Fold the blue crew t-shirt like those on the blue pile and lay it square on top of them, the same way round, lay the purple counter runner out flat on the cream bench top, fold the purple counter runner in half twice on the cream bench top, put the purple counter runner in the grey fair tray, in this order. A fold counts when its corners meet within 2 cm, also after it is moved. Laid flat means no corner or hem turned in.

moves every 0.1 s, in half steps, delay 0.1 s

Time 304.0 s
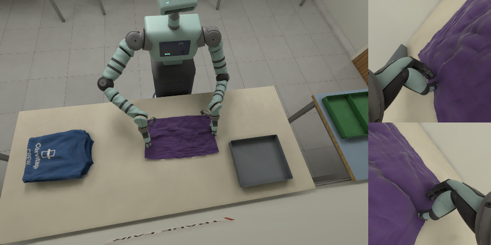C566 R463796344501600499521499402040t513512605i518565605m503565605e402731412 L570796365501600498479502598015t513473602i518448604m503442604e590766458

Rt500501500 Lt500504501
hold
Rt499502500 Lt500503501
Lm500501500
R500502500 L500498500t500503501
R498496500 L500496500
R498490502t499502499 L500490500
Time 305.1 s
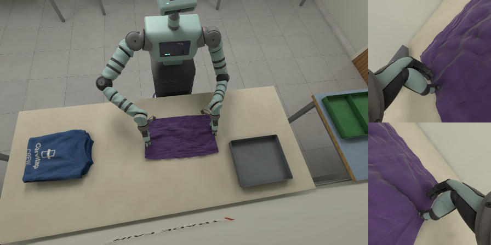C566 R462793345501600498518498402041t512513604i518566606m503567605e400730412 L570793365501600498479502598020t513478604i518446605m503444605e590766457

R496488520500510500500 L500484492500506500500t500509500i500488500m500491500
R496490518500510500500m500502500 L500486492500506500500t500503500i500495500m500497500
R498490514500508500500t500499500 L500488494t500507500i500493500m500493500
R498492512m500501500 L500490496498502500500t500506500i500494500m500494500
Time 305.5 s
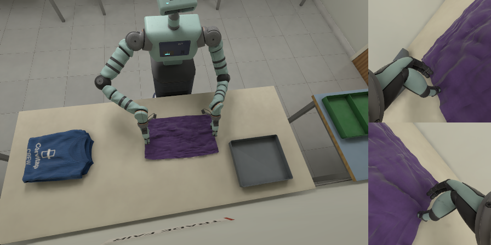C566 R461790349501600498511498401046t513510604i518569606m503569605e398730414 L570790363501600498483502599036t513485604i518436605m503436605e591764455

hold
L500496502500502500500
hold
L500498502
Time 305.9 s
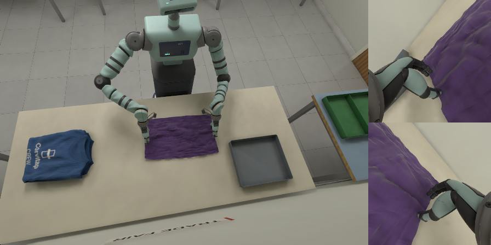C566 R461790349501600498510498401047t513510604i518569606m503569605e397730414 L570790362501600498485502599047t513490604i518431605m503431605e591764454

R500500502 L500502502
R500506502 L498508502
R502512502 L498512502
R502514502 L500512502498502500500
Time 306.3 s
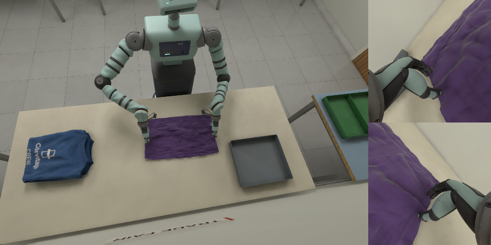C566 R461792349501600498511498401047t513510604i518569606m503569605e398731415 L570792362501600498485502599047t513490604i518431605m503431605e591764455

R500514502 L500514502
R500512504498500500500 L500514502
R502512504 L498512502500502500500
R502508502 L498508502
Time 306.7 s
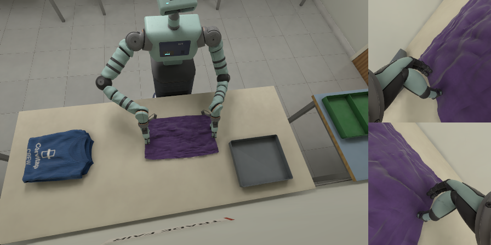C566 R461795349501600497510497401047t513510604i518569606m503569605e398732415 L569795362501600497486503599047t513490604i518431605m503431605e591764456

R500504502 L500504502
R500502502 L500502502
R500504502 L500502502
hold
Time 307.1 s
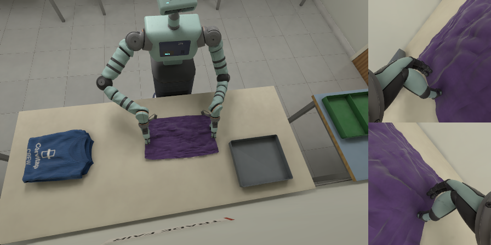C566 R461796349501600497510497401046t513510604i518569606m503569605e399733415 L569796362501600497486503599046t513490604i518431605m503431605e591764456

Rt500502500i500499500m500499500 L502502500t500498500i500501500
R500504498t501508500i500495500m500497500 L502502498t500492500i500504500m500502500
R500504496t501515498i500491499m500495499 L502502496t501486499i500509500m500504500
R500504496t502523496i499486498m500492499 L500502496t501478496i499513498m500507499
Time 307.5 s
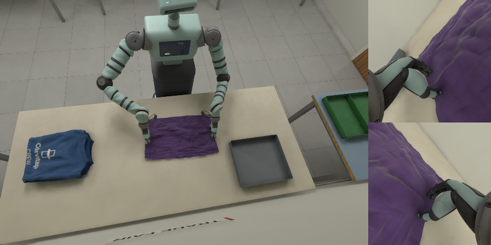C566 R461796349501600498510498401038t513514604i518564605m503567605e399733415 L569796362501600498486502599039t513485604i518435605m503432605e590764455

R500502496t502522495i499487497m500492498 L500502496t502478495i499513497m500508498
R500502496t501514497m500493499 L502500494t501486497i500510498m500508499
R500500498t500504500i500496500m500494500 Lt500495499i500505499
R500498500t499496502i500501501m500497501 L500498500t499502502i500501501m500503501
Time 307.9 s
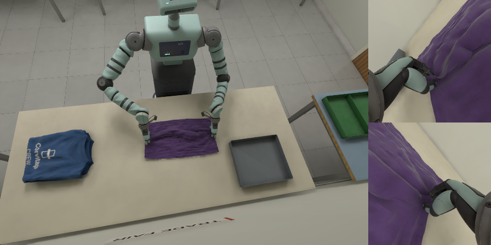C566 R461797348501600497510497401009t515534600i517552603m503558603e400734415 L570797361501600498486503599009t514466600i517447603m503442604e590764455

R500498500 L500498498
R500500498t499493502i501503501m500500501 Lt499506502i500498501m500500501
R502500498t499492503i501504502 L500498496t499509502i500496501m500500501
R502500498t499491502i501505501m500501501 Lt499510502i501496501
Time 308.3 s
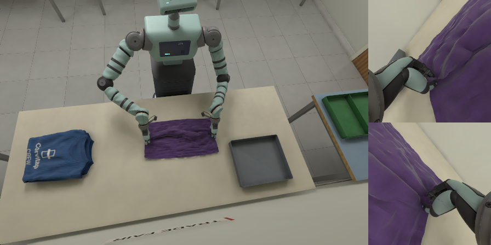C566 R461796347501600497510497401014t514529602i518554605m503557604e400734414 L570796360501600497486503599014t513471603i517446604m503443604e590764454

R500500498t499495502i500502501 L502500496t500505502m500499501
R500502498t500501500i500498499m500499500 Lt500498500i500501500m500501500
R500502498t500508498i499492498m500497499 L502502498t501490498i500506499m500503499
R500502496t501516495i499488496m500495498 L502502496t501483495i499511497m500505498
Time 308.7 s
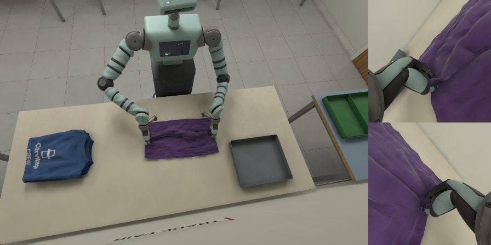C566 R461796346501600497510497401013t514529603i518553604m503556604e401734414 L570796359501600497486503599015t513472603i518446605m503444605e590763453

R500502494t501516494i500490497m500495498 L500500494t502482494i499511496m500506498
R500500496i500493498m500495499 Li500510497m500505499
R500498498t501510496 L500498498
R500498496t501510496i499493498 L502498498t501489495m500504499
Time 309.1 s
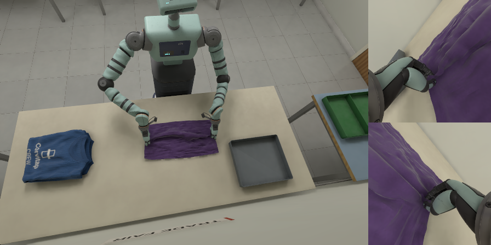C566 R462797345501600497510497401001t514536601i517548603m503551603e401734414 L570796358501600497486503599002t514464602i518451604m503448604e590763452

Rt501511496i500492498m500497500 L502500496t501488495i499509497m500505499
R500498496t501512495i500492497 L500500496
R502500496i500491497m500496499 L500500498t501487495m501504499
R502500496t501513495 L500500496i500510497m501504499
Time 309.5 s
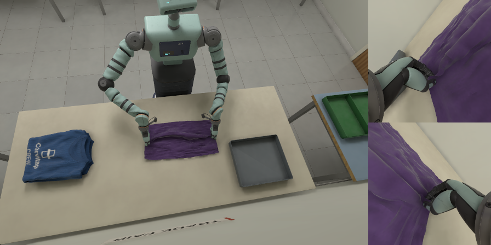C566 R462796344501600497510497401000t514536602i518548604m503550604e402734413 L570796357501600497486503599001t514464602i517451604m503450604e590763451

Li500510496
Ri499490497m501496499 Lt501486494i499511496m500504499
R500500500t501514494i499490496 Lm500504499
Ri499489496 L500500500
Rm500496499
Lt502485494i500512496
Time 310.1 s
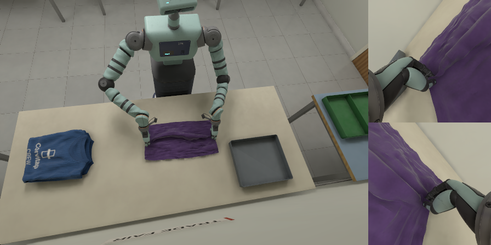C566 R462796344501600497510497401000t514536603i517548604m504549604e402734413 L570796357501600497486503599000t513464603i517452605m504452604e589762451

Rm500495498
Rt501515494 Li500512495m500504498
Lt502484493i500513495m500505498
R500500502i500489495 L502500502
R500496500t501516493i500488495 L502496500
R500488500m500495498 L500490500
R500480498 L500480500
R500474500500498500500 L500472502
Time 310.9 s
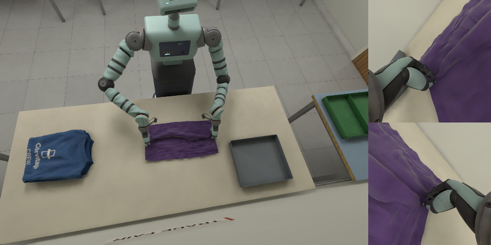C566 R462795343501600497510497401000t514536603i519548605m503549604e401733413 L570794356501600498486503599000t514464603i518452605m504452604e590762451

R500466500502496502500 L502468502500498500500
R502462498e498474488 L502464500502498500500
R502464496502498500500 L500464500
R500464494502498500500 L500466498
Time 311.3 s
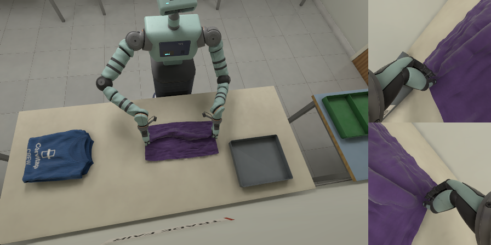C566 R462788343500600498512498401000t514536603i519548605m503549604e401729411 L570788356501600498485502599000t514464603i518452605m504452604e590761449

R500464494500496500500 L500464498502498500500
R502464494500496500500 L502464498
R502464494 L502466498e504484484
R502464494 L502466496
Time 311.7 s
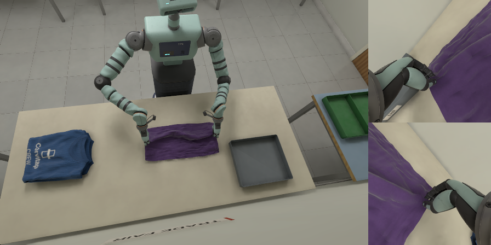C566 R462780341500600499515499401000t514536603i519548605m503549604e400724410 L570780355501600499484501599000t514464603i518452605m504452604e590759446

R502466492 L502466494
R502468492498498500500 L502466494498500500500
R502466490496498498500 L502466494496500500500
R502466490496500498500 L502466494496500500500
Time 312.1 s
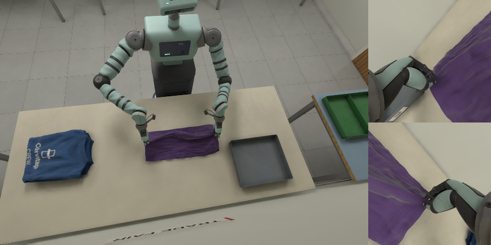C566 R462773338501600498516498401000t514536603i519548605m503549604e400720409 L571774353501600498485502599000t514464603i518452605m504452604e590756443

R500466488496502500500 L502466492496500500500
R500466486496500500500 L502466490496500500500
R502468486496500500500 L502468490496500500500
R502468488496500500500 L502468492496500500500
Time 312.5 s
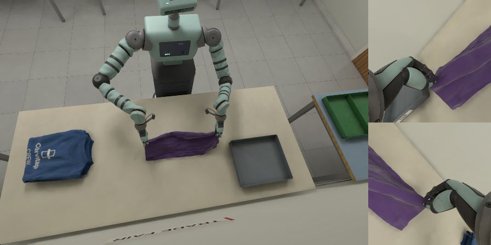C566 R463768335501600496515495401000t514536603i519548605m503549604e400718408 L571768351501600495485505599000t514464603i518452605m504452604e590754441

R502466488496500500500 L502466492496500498500
R502468488496500500500 L502468492496500498500
R502472490496500500500 L502472492496500500500
R502478492 L502476494496500500500
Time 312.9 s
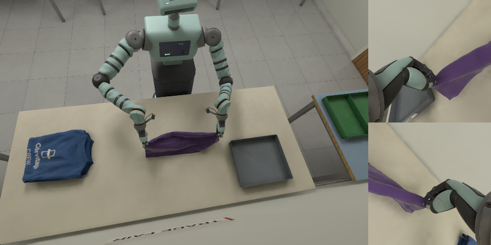C566 R463761332501600492515492401000t514536603i519548605m503549604e401715406 L572760348501600492485508598000t514464603i518452605m504452604e590751437

R502482496498500500500 L502482496
R502488498 L502488498
R500492500 L500492502
hold
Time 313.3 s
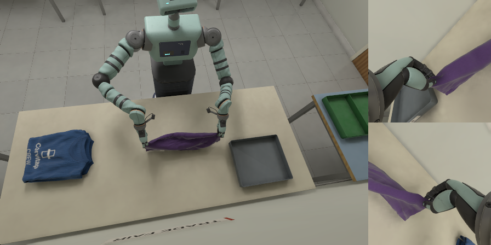C566 R463758331501600492515492402000t514536603i519548605m503549604e402715406 L572758347502600491485509598000t514464603i518452605m504452604e590750436

hold
hold
hold
hold
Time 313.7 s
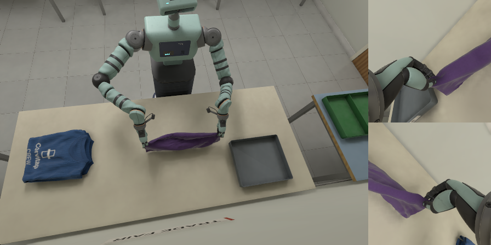C566 R463758331501600492515491402000t514536603i519548605m503549604e402715406 L572758347502600491485509598000t514464603i518452605m504452604e590750436

hold
R500496504
hold
hold
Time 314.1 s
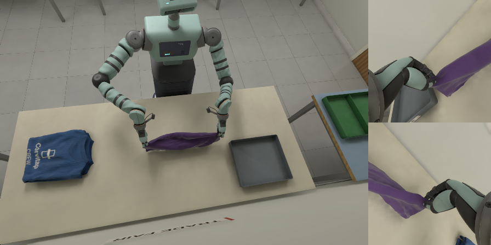C566 R463758331501600492515491402000t514536603i519548605m503549604e402715406 L572758347502600491485509598000t514464603i518452605m504452604e590750436

hold
hold
hold
hold
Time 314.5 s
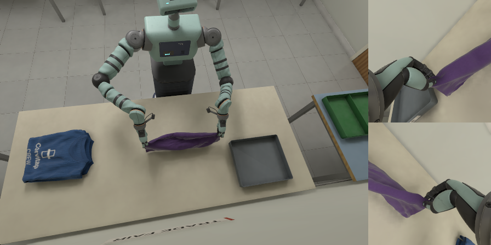C566 R463758331501600492515492402000t514536603i519548605m503549604e402715406 L572758347502600491485509598000t514464603i518452605m504452604e590750436

hold
hold
R498498504496500498500 L502500504498500500500
R498502506494500498500 L502502506494500500500
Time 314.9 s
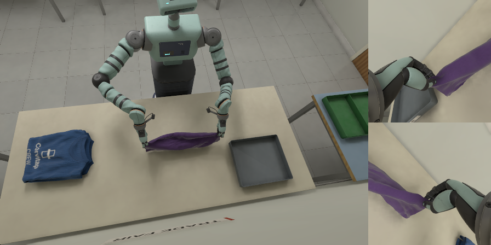C566 R463758331502600490515490402000t514536603i519548605m503549604e401715406 L572759347502600491485509598000t514464603i518452605m504452604e590750437

R496506508494500498500 L502504508492500498500
R494508508492500500500 L504508512492500498500
R494512512488500500500 L506512514490500500500
R494514516488500498500 L506516516488500500500
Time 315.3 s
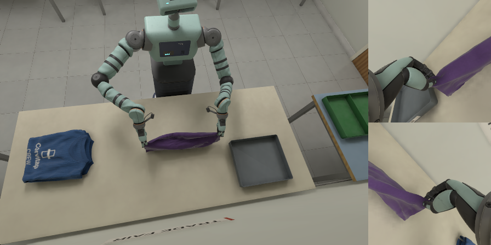C566 R462761332503599484515484403000t514536603i519548605m503549604e399717409 L573761349502599484485516598000t514464603i518452605m504452604e592754441

R494516522490500498500 L502516522488500498500
R494518526490500498500 L498518526490500498500
R496518530490500498500 L496518530490500498500
R496518530490500498500 L496518532490500498500
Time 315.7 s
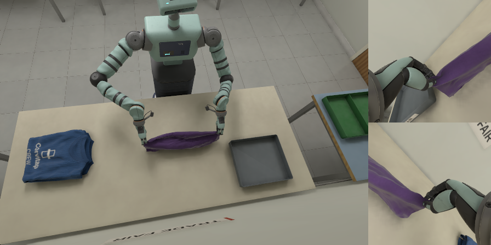C566 R461765337504597476515476404000t514536603i519548605m503549604e394721413 L572765354504597476485524596000t514464603i518452605m504452604e594759449

R496520532490500498500e486514518 L496520532490500500500
R498520534490500500500 L496520532490500500500
R498520534492500500500 L496520532492500498500
R496520532492500498500 L496520532492500498500
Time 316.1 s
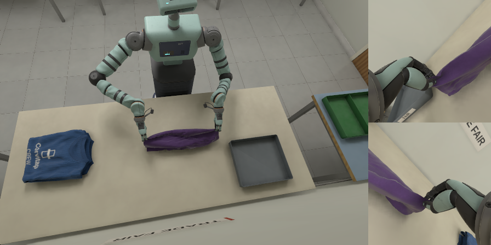C566 R460770343505595469515469406000t514536603i519547604m503549604e391725418 L571770360505595469485531594000t514464603i518452605m504452604e595764459

R496518532492500498500 L494518532492500500500
R496518532494500500500 L494518532494500500500
R496518530494500500500 L496518530494500498500
R498518528494500500500 L498518528494500498500e506508536
